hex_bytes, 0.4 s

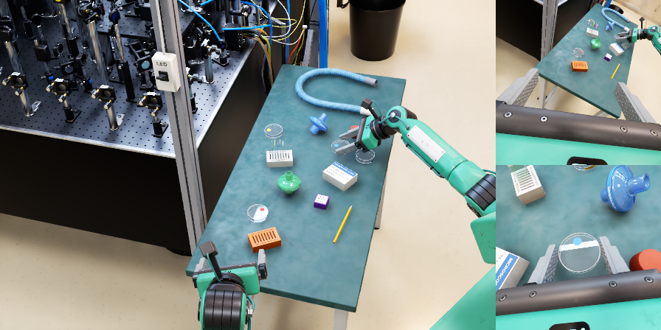R 225 1304 1523, -77 60 23, 28 -1 96, 59. L -83 1016 840, 3 44 90, 99 -13 3, 110. Base. Camera 1332, -3 67 74, 100 5 0

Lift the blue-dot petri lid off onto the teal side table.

7F18087FB8008008007ED800800800800800800000800800800
